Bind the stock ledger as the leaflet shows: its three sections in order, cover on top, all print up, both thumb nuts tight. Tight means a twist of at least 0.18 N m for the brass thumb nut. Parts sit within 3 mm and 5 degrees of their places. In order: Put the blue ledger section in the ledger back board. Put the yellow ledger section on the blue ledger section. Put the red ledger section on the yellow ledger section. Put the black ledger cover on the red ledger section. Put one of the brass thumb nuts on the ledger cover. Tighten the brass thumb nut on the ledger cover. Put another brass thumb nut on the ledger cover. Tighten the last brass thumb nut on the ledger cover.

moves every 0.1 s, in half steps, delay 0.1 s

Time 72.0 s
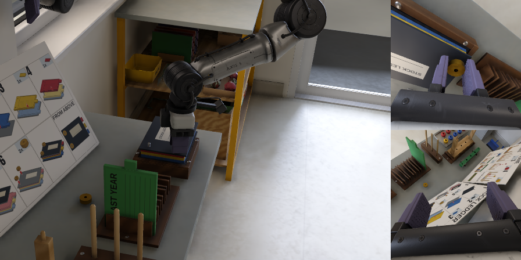C531 R414595515528557423428460444094e411615618 L504680531500600500506500400026e572604566

L502502500500608500500
L502502500500608500500
L502502500500610500500
L502502500500610500500
L502502498498608500500
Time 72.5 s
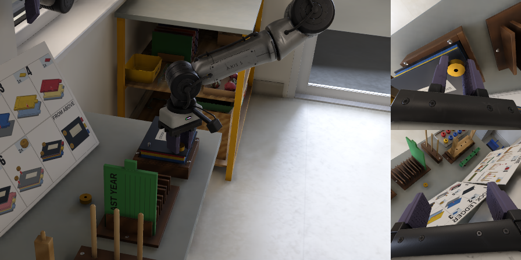C531 R414595515528557423428460444094e411615618 L504680531500600500419500441026e574597553

L500502498498608500500
L500502498500608500500
L500502498500610500500
L500502498500602500510
L500502498500564500500
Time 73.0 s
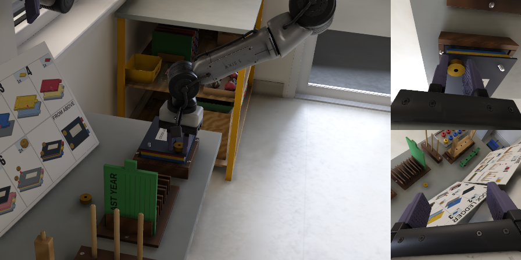C531 R414595515528557423428460444094e411615618 L504680531500600500407500536026e573590541

L500502498498524500500
L498502498498504500500
hold
hold
L500500500500492500500
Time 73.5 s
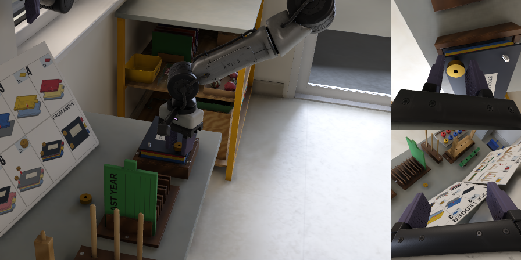C531 R414595515528557423428460444094e411615618 L504680531500600500415500553036e571588538

L500500500500454500500
L500500500500414500500
L500500502500394500500
L500500500500388500500
L500500500500388500500
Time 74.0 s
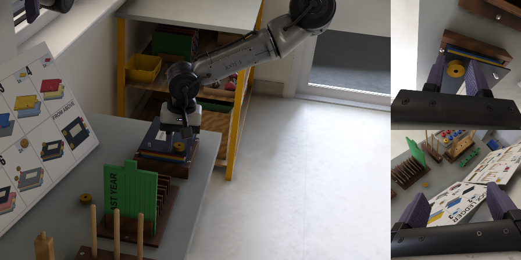C531 R414595515528557423428460444094e411615618 L504680531500600500400500493036e573592544

L500502500500390500500
L498502500500390500500
L498500500500388500500
L500500500500388500500
L500500500500390500500
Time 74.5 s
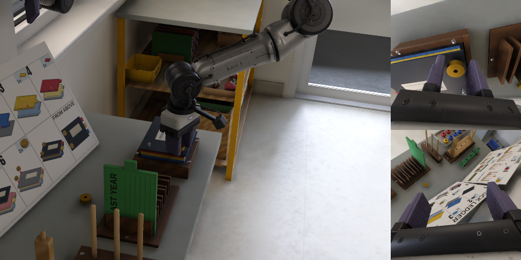C531 R414595515528557423428460444094e411615618 L504680530500600500454500411036e573599556

L500500500500390500500
L500500500500388498500
L500500500500390498500e483524548
L498500500498390500500
L500500500498390500500
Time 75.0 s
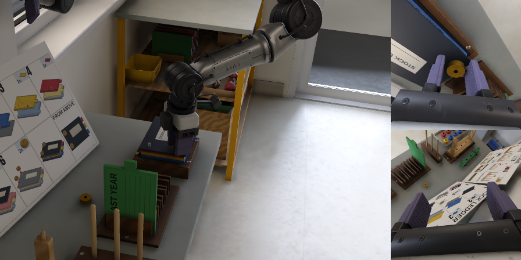C531 R414595515528557423428460444094e411615618 L504680530500600500552500415036e570606569

L500502502500390500500
L500500500500390500500
L500500498500390500500
L500500500500390500500
L500500500500390498500e451516552
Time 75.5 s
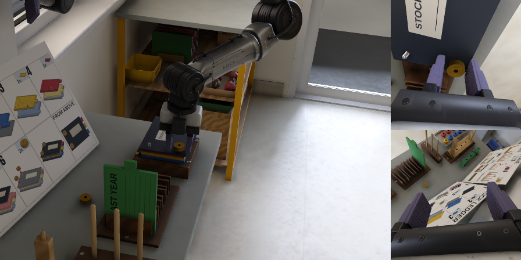C531 R414595515528557423428460444094e411615618 L504680530500600500600500500036e561612585

L498500500500390498500
L498500498500390500500
L498500500500390500500
L500500502500390500500
L500500500500390498500e428498540
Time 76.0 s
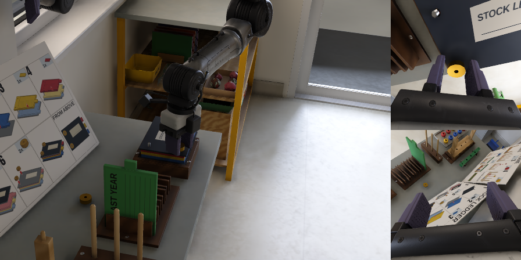C531 R414595515528557423428460444094e411615618 L504680530500600501552500585036e545615598

L500500500500388498500
L500500498498390498500
L498500500498396500463e423490523
L498500500500424500500
L502500500500456500500e480496504
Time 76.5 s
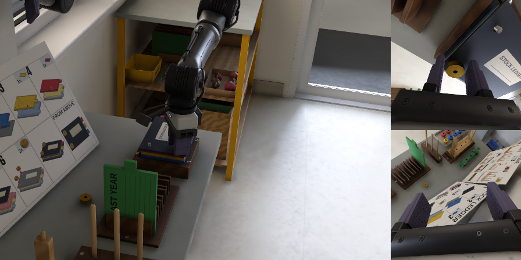C531 R414595515528557423428460444094e411615618 L504680531499600500458500591036e525614607

L500500498500482498500
hold
L498498500500500500500
hold
hold
hold
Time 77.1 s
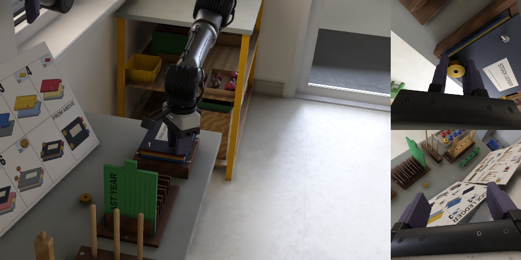C531 R414595515528557423428460444094e411615618 L504680531500600500447500585027e522613608

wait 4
L500498500500546500500e541508492
L500498500500592500500
L502498500500612502500
L500498498500612502500e585506466
L500498498500614500500
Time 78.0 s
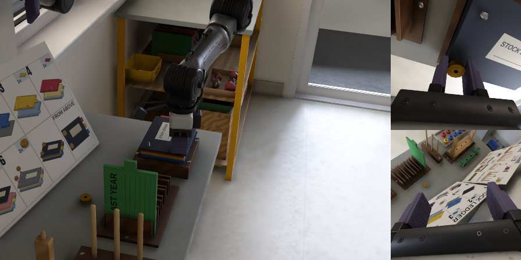C531 R414595515528557423428460444094e411615618 L504680531500600500507500600027e534615605

L500498500500612500500
L500498500500612500500
L500500500500614500500e571490444
L500500500502614500500
L502500498502612500500
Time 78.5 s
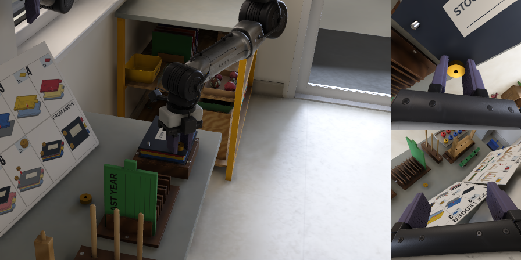C531 R414595515528557423428460444094e411615618 L504680531500600500590500544027e554614593

L500498498500612500500
L500498498500612500500
L500498498500612500500
L502498498500614500500
L502498498500614500500
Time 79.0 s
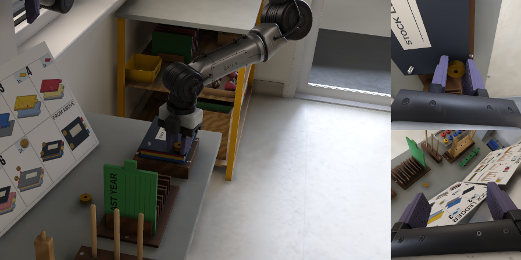C531 R414595515528557423428460444094e411615618 L504681531500600500583500445027e566609578

L500498498500612500500
L500498498500612500500
L500498498500612500500
L500498498500612500500
L500498498500614500500
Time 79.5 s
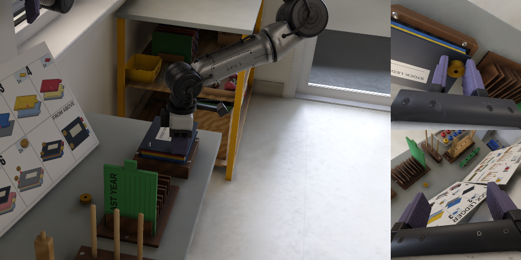C531 R414595515528557423428460444094e411615618 L504681531500600500495500400027e572603563

L500498498500614500500
L500498498500612500500
L500498498500612500500
L500498498500612500500e496468446
L498498498500612500500
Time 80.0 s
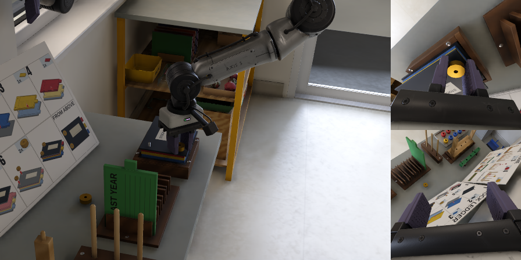C531 R414595515528557423428460444094e411615618 L504681531500600500411500454026e574596550

L498498498500614500500
L498498498500614500500
L498498498500604500510
L498498498500566500500
L500498498500526500500
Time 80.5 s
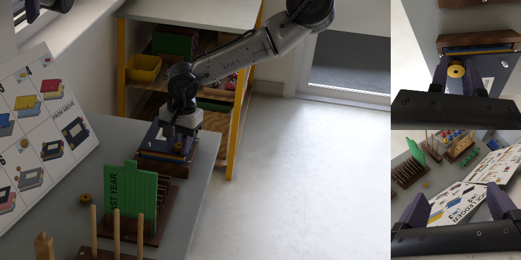C531 R414595515528557423428460444094e411615618 L504681531500600500412500548026e571588537

hold
hold
hold
L500500502500492500500
L500500502500454500500
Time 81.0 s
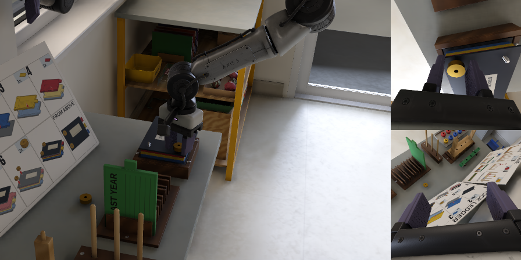C531 R414595515528557423428460444094e411615618 L504680530500600500415500552036e571587536

L500500500500412500500
L500502500500394500500
L500502500500390500500
L500500500500388500500
L500500500500388500500
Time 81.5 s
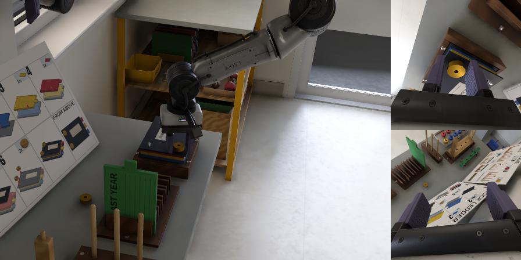C531 R414595515528557423428460444094e411615618 L504681531500600500404500472036e573592544

L498500500498390500500
L498500500498390500500
L500500500500390500500
L502500500500390500500
L500500500500390500500
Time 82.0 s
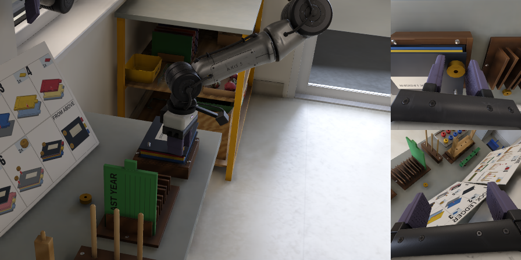C531 R414595515528557423428460444094e411615618 L505680530500600500474500403036e573600557

L498500500500390500500
L500500500500388500500
L500500500500388500500
L500500500500390500500
L498500500500390500500
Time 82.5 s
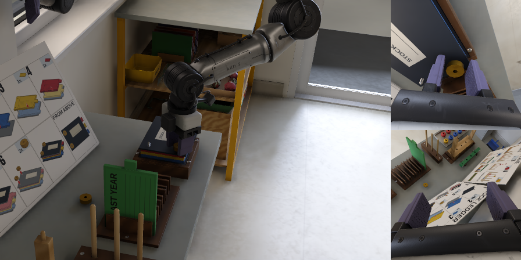C531 R414595515528557423428460444094e411615618 L504680530500600500569501428036e570607571

L498500500500390498500
L500500502500390498500e463520552
L500500500500390500500
L500500500498390500500
L498502500500390500500
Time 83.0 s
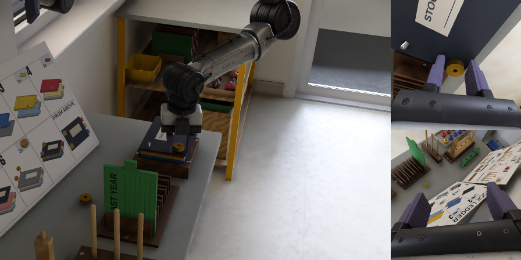C531 R414595515528557423428460444094e411615618 L504680530500600501598500521036e560612586

L498502500500390500500
L500500500500390498500
L500498500500390498500e433506545
L498500500500390500500
L500500498498390500500
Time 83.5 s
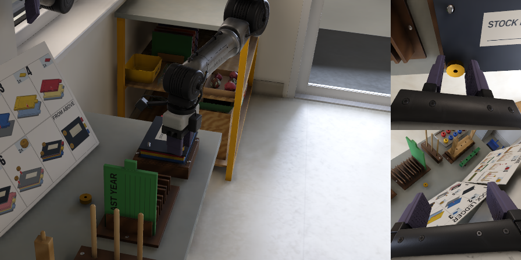C531 R414595516528557423428460444094e411615618 L504680531500600501533500594036e544615600

L500500500500390498500e420494531
L500500500500396498463
L500500500500422500500
L498500500500456500500
L500500500500482498500
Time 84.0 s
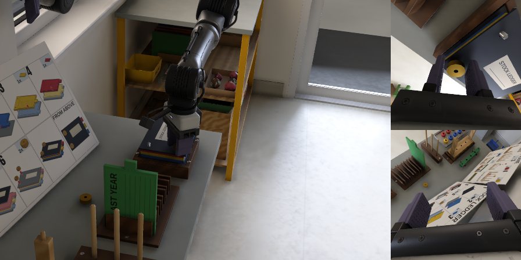C531 R414595515528557423428460444094e411615618 L504681531499600500450499586036e524614607

hold
hold
hold
hold
L500498498498546500500e541506492
L500498498498592500500
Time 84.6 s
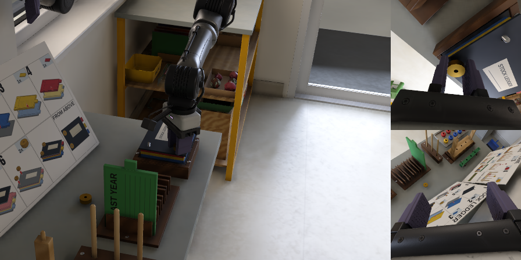C531 R414595515528557423428460444094e411615618 L504681531500600500448500586027e522614608

L500500500500612500500
L498500500500614500500e585506466
L500500500500614500500
L500500500500612500500
L500500500500612500500
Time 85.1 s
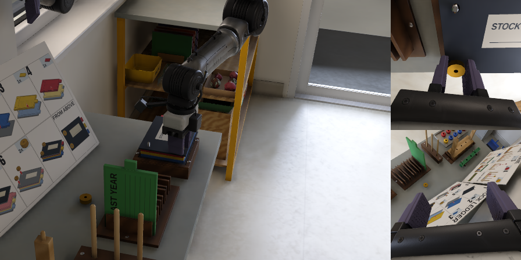C531 R414595515528557423428460444094e411615618 L504681531500600500547500588027e543615600

L500500500500612500500e571490446
L500500500500612500500
L500500500500612500500
L500500500502612500500
L502500500502612500500
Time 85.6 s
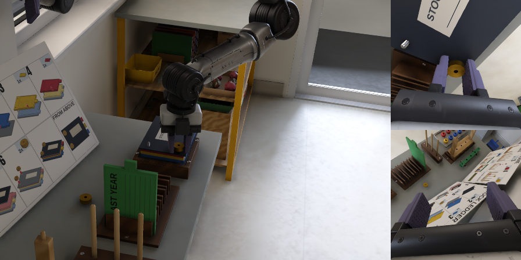C531 R414595515528557423428460444094e411615618 L504681531500600500600500504026e560613586

L502500500500612500500
L502500500500612500500
L500500500500614500500
L500500498500612500500
L500500498500612500500
